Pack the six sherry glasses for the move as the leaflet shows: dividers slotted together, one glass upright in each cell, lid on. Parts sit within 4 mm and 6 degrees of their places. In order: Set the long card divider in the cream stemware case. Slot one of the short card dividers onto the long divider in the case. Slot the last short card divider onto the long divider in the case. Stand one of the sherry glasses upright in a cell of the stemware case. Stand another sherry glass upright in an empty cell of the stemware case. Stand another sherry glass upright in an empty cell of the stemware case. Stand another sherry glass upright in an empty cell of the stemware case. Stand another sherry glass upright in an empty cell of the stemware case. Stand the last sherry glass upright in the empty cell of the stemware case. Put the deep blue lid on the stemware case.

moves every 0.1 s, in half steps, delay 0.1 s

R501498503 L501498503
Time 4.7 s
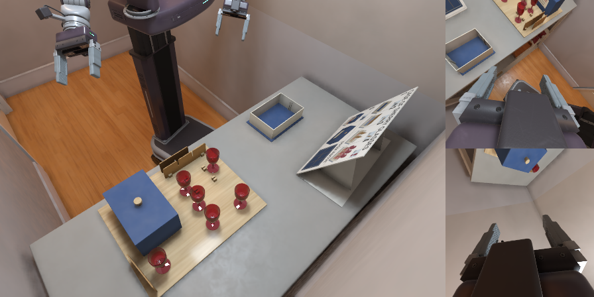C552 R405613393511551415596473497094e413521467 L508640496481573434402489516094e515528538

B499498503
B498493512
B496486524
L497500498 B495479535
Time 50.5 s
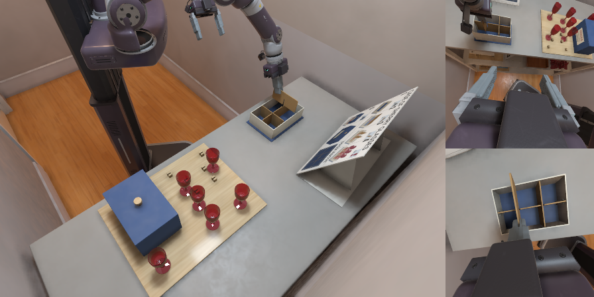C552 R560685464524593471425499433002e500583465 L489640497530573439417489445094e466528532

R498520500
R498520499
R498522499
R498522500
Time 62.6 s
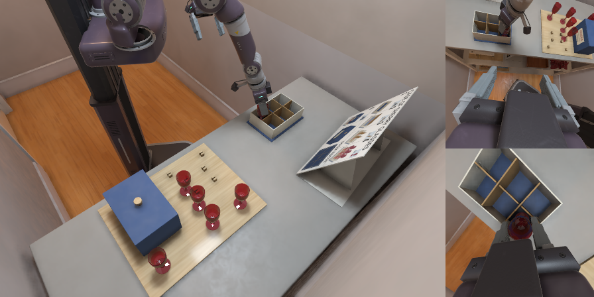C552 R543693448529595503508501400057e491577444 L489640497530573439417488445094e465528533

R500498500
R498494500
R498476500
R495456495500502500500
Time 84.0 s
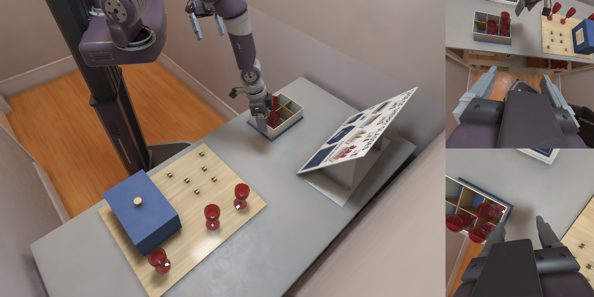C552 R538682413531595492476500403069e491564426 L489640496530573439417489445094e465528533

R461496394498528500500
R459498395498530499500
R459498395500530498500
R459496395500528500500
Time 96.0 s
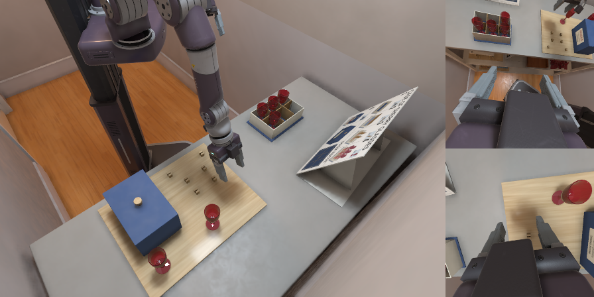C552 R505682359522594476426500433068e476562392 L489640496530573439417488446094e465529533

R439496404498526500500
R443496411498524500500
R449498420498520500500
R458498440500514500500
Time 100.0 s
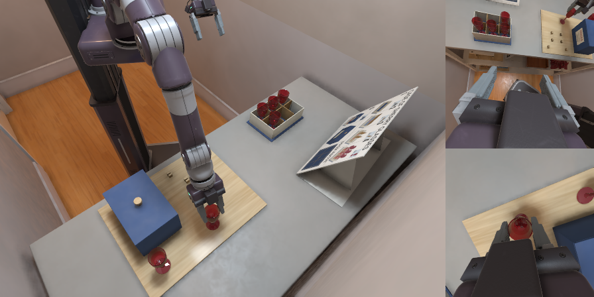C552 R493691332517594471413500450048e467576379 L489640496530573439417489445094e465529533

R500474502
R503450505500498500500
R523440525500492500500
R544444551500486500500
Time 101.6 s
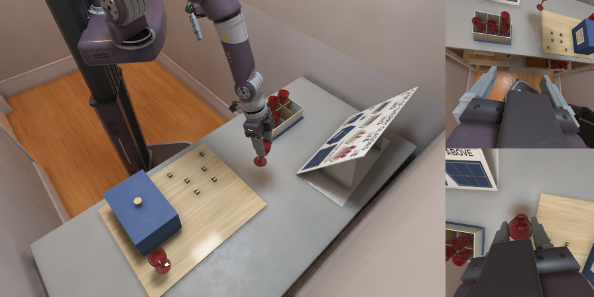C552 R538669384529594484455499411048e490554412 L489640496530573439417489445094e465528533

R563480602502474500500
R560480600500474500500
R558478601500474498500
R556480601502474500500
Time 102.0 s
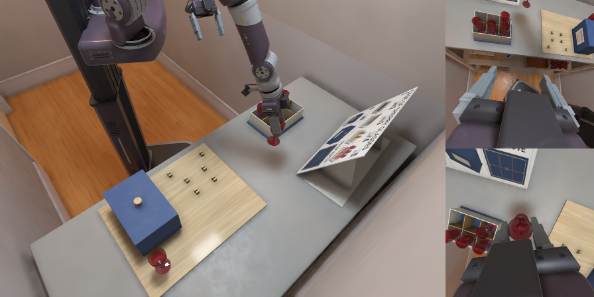C552 R551665405532594490472499404048e495553424 L489640496530573439417489445094e464528533

R554478602502474500500
R552478602502476500500
R552478602501478498500
R550482603501480498500
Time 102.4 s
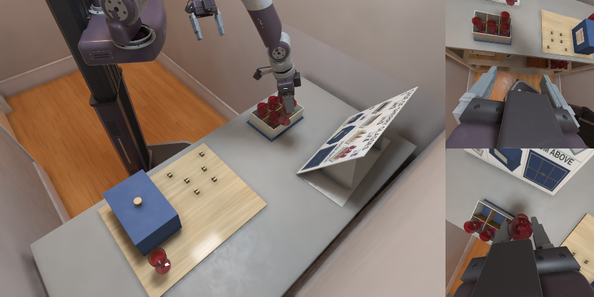C552 R562662423533594495488499401048e498554432 L489640496530573439417489445094e464528533

R549484603
R548488601502498500500
R544500592502506500500
R536514580500512498500
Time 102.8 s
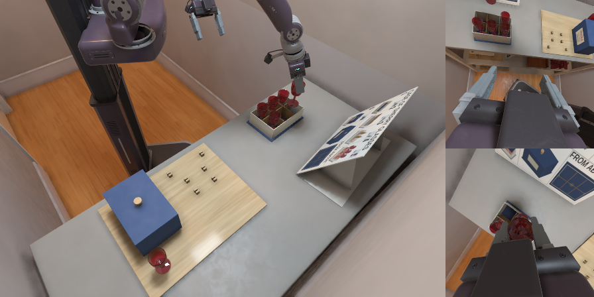C552 R573659445533594499496500400048e502557444 L489640496530573439417489445094e464528532

R523522552500510498500
R511522526
R504514509
hold
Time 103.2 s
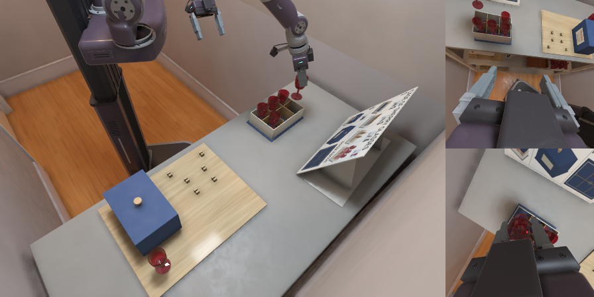C552 R579664457533594496490499401048e505567452 L489640497530573439417488445094e464528533

hold
hold
hold
hold
hold
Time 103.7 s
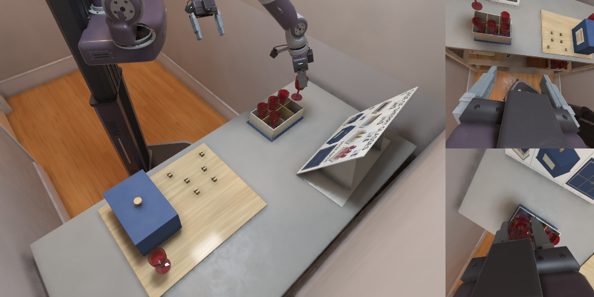C552 R579664457533594496490500401048e505567451 L489640497530573439417488445094e464528533

R496520499498502500500
R496546499
R498570500
R498582500
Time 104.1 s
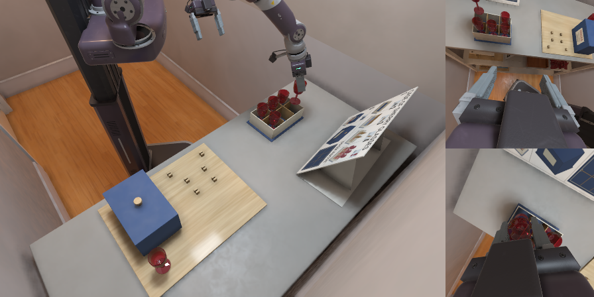C552 R579674457532594495489499401048e507575452 L489640497530573439417489445094e464528533

R498582500
R498574500
R498556500
R498540499
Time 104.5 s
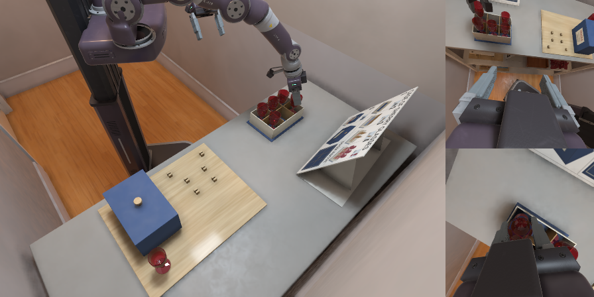C552 R579690457533594495489499401048e507590452 L489640497530573439417488445094e464528533

R498520500
R496504501
R496500501
hold
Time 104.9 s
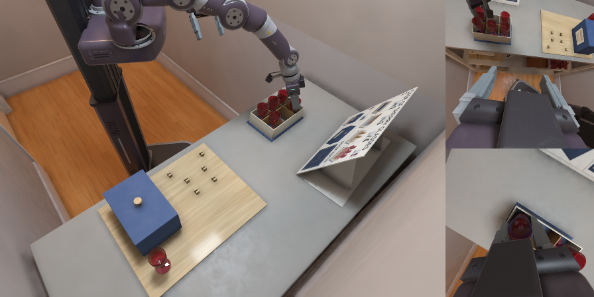C552 R579693457533594495489499401048e507593452 L489640497530573439417489445094e464528533

R498500500500500500510
R498500500500500500507
R498494500
R498474499
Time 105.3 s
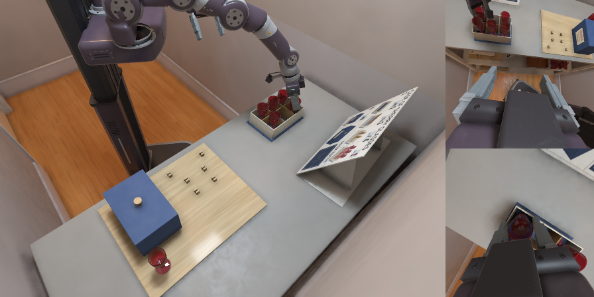C552 R579693457533594495489499401055e507593452 L489640497530573439417488445094e464528533

R495454495
R480450470500496500500
R467456440500492500513
R455472420502492500500
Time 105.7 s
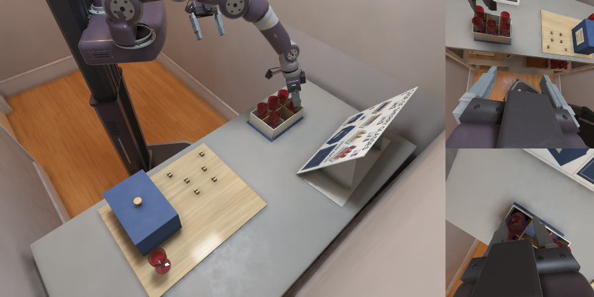C552 R576684452534594496491499400055e507584450 L489640497530573439417488446094e464528533

R450486409
R447494404
R445498404499506502500
R445498404498514500500
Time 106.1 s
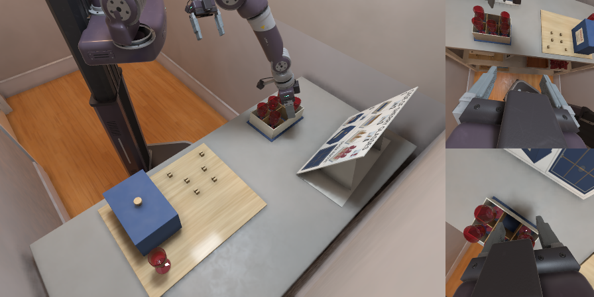C552 R566682433534594498493500400068e505572439 L489640496530573439417488446094e464528533

R445498404498520500500
R443498405500524500500
R443498403500524500500
R443498403498524500500e472492447
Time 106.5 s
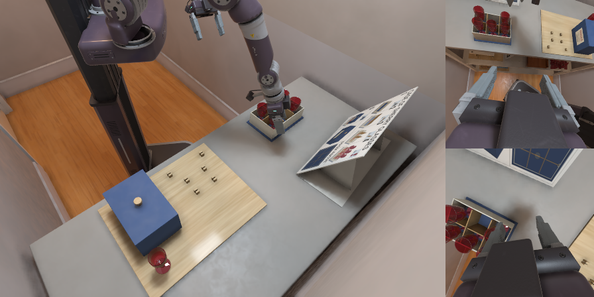C552 R553682411533594492476500403068e500566424 L489640496530573439417488446094e465528533

R441498403498526500500e463498450 Le500500500
R437498404500526500500e457502451 Le504500499
R437496404498526500500e457502451 Le506500499
R437496404498526500500e455504453 Le506500499
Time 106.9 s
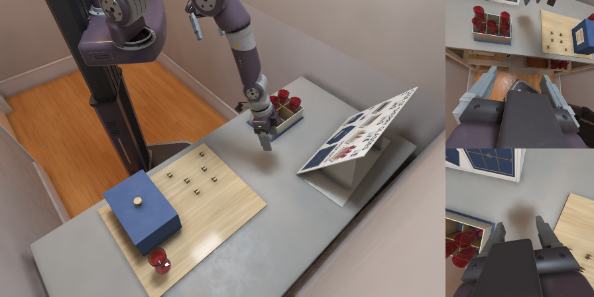C552 R540682391532594485459500409068e492565413 L489640496530573439417488445094e465528533

R435498405498526500500
R431498406498528500500
R432496408500528500500
R430494410500528500500
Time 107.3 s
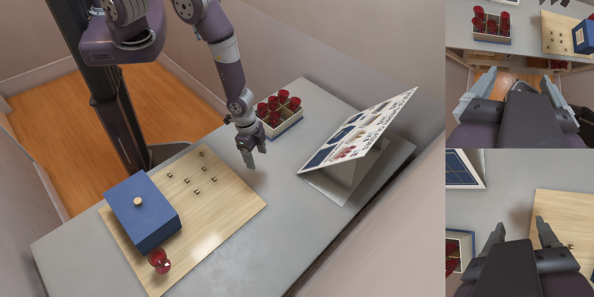C552 R526682372528594479441500419068e483566403 L489640496530573439417488446094e465528533

R426496411498528500500
R426496411498528500500
R423496414498526500500
R421496417498526500500
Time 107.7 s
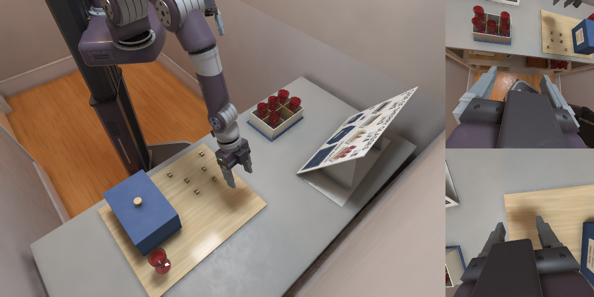C552 R511681354523594474426500432068e475566394 L489640496530573439417488445094e465528533

R419496417500528500500
R419496417500528500500
R418496420498526500500e460504454
R416496420498524500500e457504451 Le496500499
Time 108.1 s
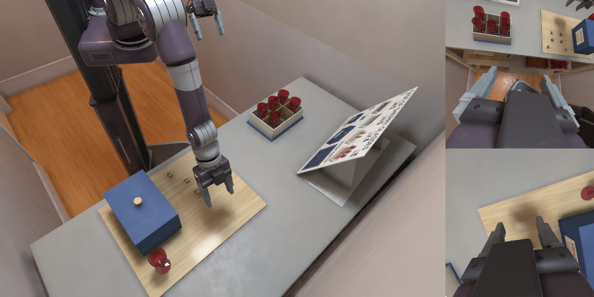C552 R494681337518594470414500448068e466566384 L489640496530573439417488446094e466528533

R415496422498524500500e455506453
R413496425498526500500
R413494425498524500500
R413496425498522500500
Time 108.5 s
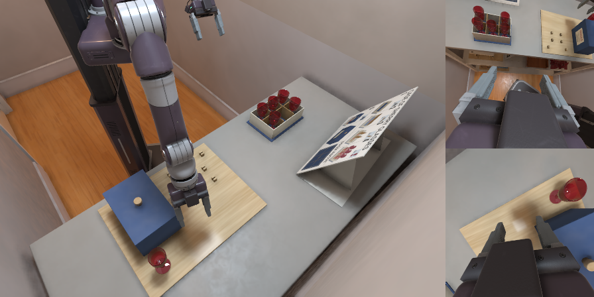C552 R477681321512593466407499464068e457568375 L489640496530573439417488445094e465529533

R414496427500522500500
R419496432498520500500
R430496441498518500500
R449496459498514500500
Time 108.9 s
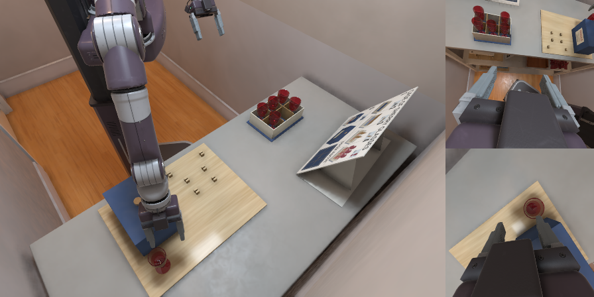C552 R460681307507593465402499479068e447572370 L489640496530573439417489445094e465529533

R467496475498508500500
R483496488
hold
hold
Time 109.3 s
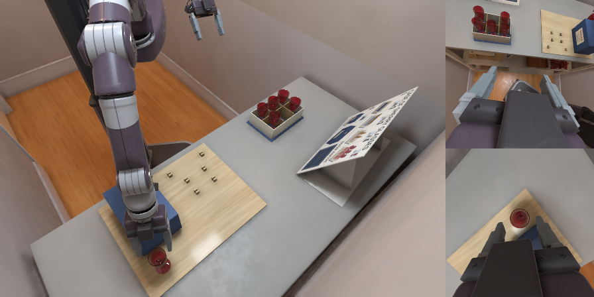C552 R456681303506593464402499482068e445574368 L489640496530573439417489445094e465529533

hold
hold
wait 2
R501512498
R502526493500502498500
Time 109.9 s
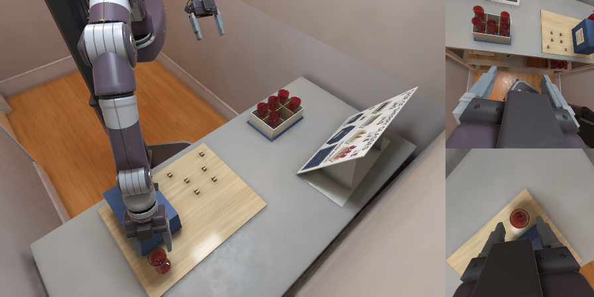C552 R456681303506593464402499482068e445574368 L489640496530573439417489445094e465528533

R503534489
R503534487
R501528489
R500520494
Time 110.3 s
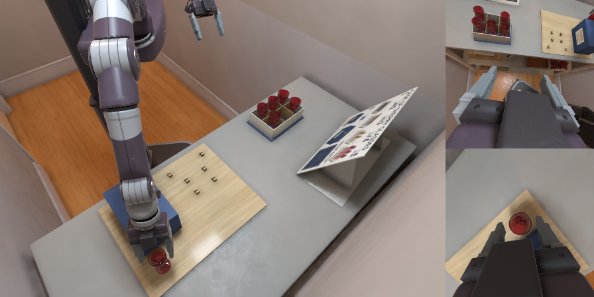C552 R457689300506593464401500483068e445584367 L489640496530573439417489445094e465528533

R499510496
hold
hold
R499496502500500500477
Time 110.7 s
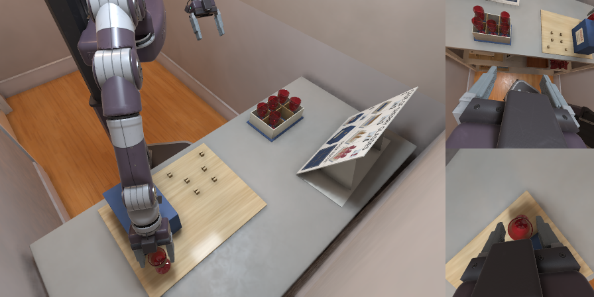C552 R457691299506593464401500483068e445586367 L489640496530573439417489445094e465529533

hold
R500498502
hold
hold
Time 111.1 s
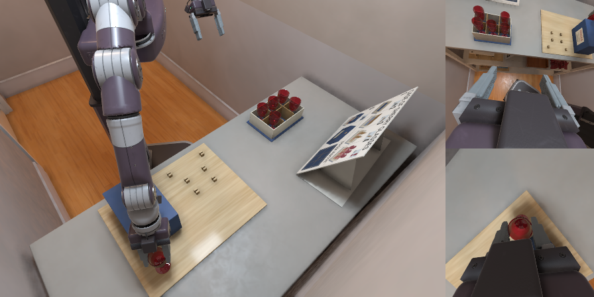C552 R457691299506593464401500483048e445586367 L489640496530573439417489445094e465528533

R499498502500500500496
hold
hold
R499476502500500500505
R503452505500498500500
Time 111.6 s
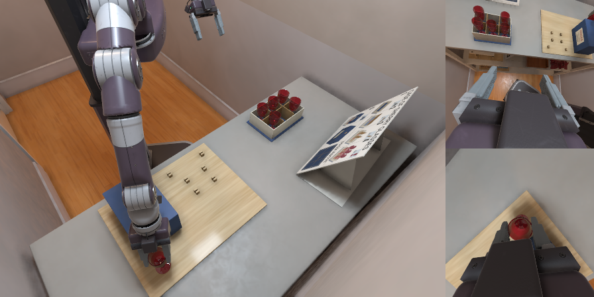C552 R457691299506593464401500483048e445586367 L489640496530573439417489445094e465528533

R522442523500494500500
R545446547500488500500
R564458565500482500500
R574472572502480500500
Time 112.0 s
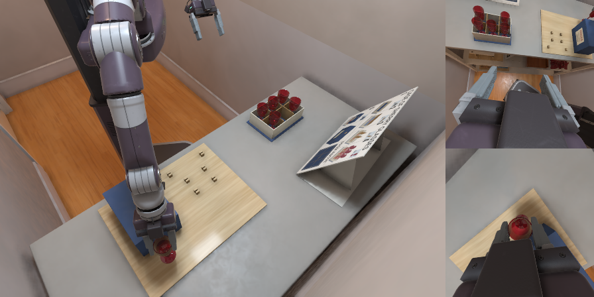C552 R465679308509593464403499475047e450570371 L489640496530573439417489445094e465529533

R579482575502478500500
R579486577502478500500
R580486579500478500500
R580486579500476500500
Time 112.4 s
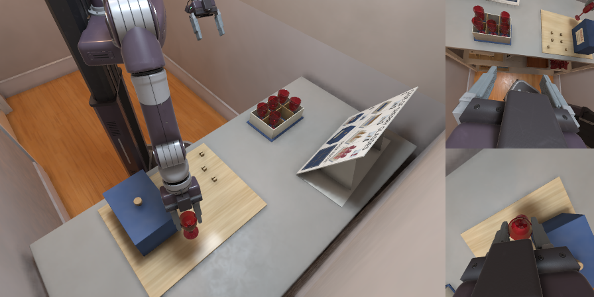C552 R482676324514593466409499460047e459563377 L489640496530573439417489445094e465528533

R578486581502476500500
R581486583502476500500e539486548 Le501500498
R579486585500474500500e538490552
R579486585500474500500e534490553
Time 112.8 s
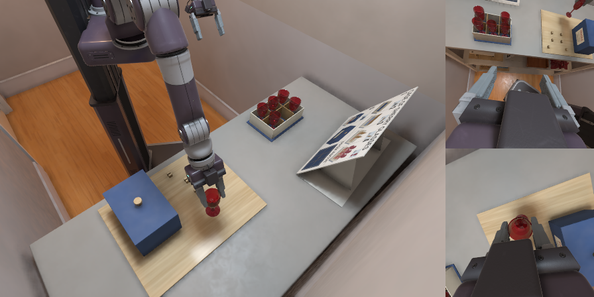C552 R496674338519593469416499446047e466559384 L489640496530573439417489445094e465528533

R577486586502474500500e534492553 Le498500499
R576486588502474500500
R576484590500472498500
R574486591500472498500
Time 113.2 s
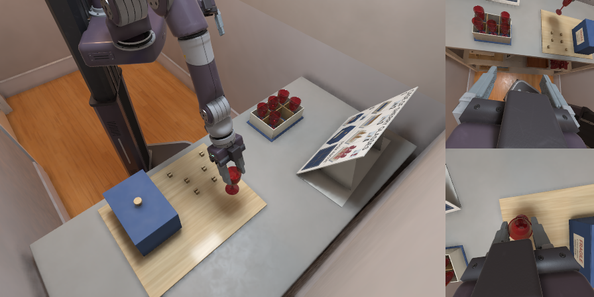C552 R513671358526593474430499429047e475556398 L489640496530573439417489445094e465528533

R571486594502472500500
R569486596502472500500e533490549
R567486597500472500500e538486546 Le498500500
R566486597500472500500e535490549
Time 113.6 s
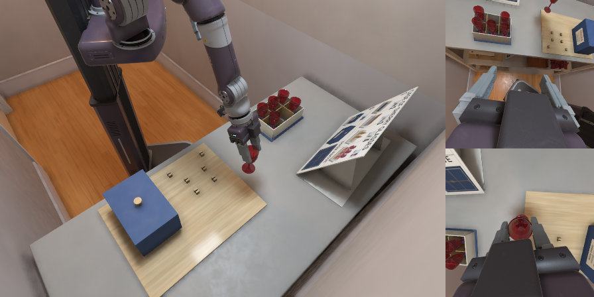C552 R527669377530593480446499416047e482553407 L489640496530573439417489445094e465528533

R564486599502472500500e528496553
R562482600500472498500e532492552 Le498500500
R560484600500472498500e533490551 Le496500501
R557486603502474500500
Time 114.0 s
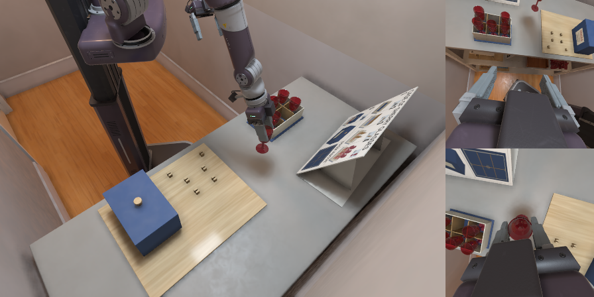C552 R540666397534593486464499407047e490551418 L489640496530573439417489445094e464529533

R557484603502474500500
R555482604500474500500
R552484602500474500500e516504556
R551484605500476500500e512510557
